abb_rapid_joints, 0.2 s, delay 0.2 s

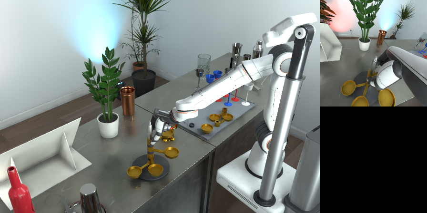R joints -53 -3 130 -69 44 116, 455 351 185, 16 36 -92, 91 -42 -1, 16, tips 22 40 176, 22 90 178, 9 64 89, -14 61 79, -31 59 72. Torso joints 585. Base. Camera -532 1072 1115, 67 -52 -53, -61 -79 0
MoveAbsJ [-52.7,-3.5,130.1,-68.8,43.6,116.4], vmax, fine, tool0;
g_MoveTo 16.3;
Set_thumb [21.6,39.6,176.2];
Set_index [21.9,90.4,178.0];
Set_middle [9.3,63.9,89.0];
Set_ring [-14.3,61.1,79.3];
Set_little [-31.2,59.1,72.3];
Set_torso [584.9];
Set_base [0.0,0.0,0.0];

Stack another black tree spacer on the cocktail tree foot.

MoveAbsJ [-52.8,-3.5,130.1,-68.8,43.6,116.4], vmax, fine, tool0;
g_MoveTo 25.6;
Set_thumb [21.2,33.2,176.2];
Set_index [21.0,98.9,178.0];
Set_middle [8.8,62.1,99.9];
Set_ring [-14.2,56.7,87.4];
Set_little [-30.4,56.6,79.2];
Set_base [-0.1,0.0,0.0];
